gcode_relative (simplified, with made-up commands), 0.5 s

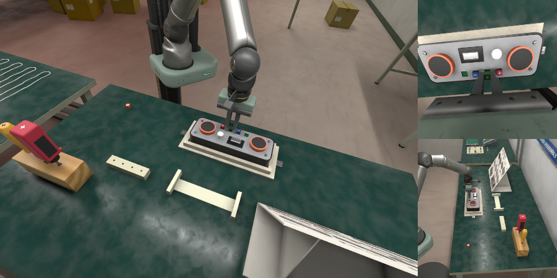R 584 -51 84, 0 0 -100, -79 -61 0, 14. Base. Camera 933 -393 550, -53 38 -76, 52 85 6

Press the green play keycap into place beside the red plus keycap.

G91 G1 X-0.2 Y0.6 Z-6.0 A-0.1 B-0.1 C-0.2 S0.0
